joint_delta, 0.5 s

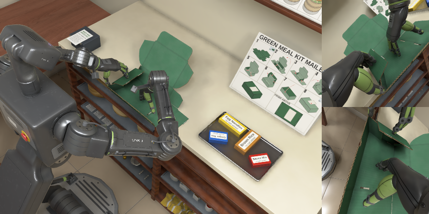R joints 62 37 -61 99 76 -81 -17, 465 -115 881, -7 -22 -97, 31 92 -23, 96, tips 15 -12 123, 21 106 124, 4 106 126, -13 107 121, -28 104 102. L joints 55 35 -60 132 30 -88 56, 433 53 943, 19 -8 -98, -91 35 -21, 73, tips 14 -4 125, 21 -94 126, 4 -91 125, -13 -92 122, -27 -90 109. Torso joints 388. Base. Camera -288 -831 2084, 50 42 -76, 68 -73 5

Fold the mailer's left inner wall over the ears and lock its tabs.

R501492490489495490502500t500500500i500500500m499509498r500500501l500500500 L497499497521496480511501t501502499i501501499m500499500r500500500l499498499 B500500500
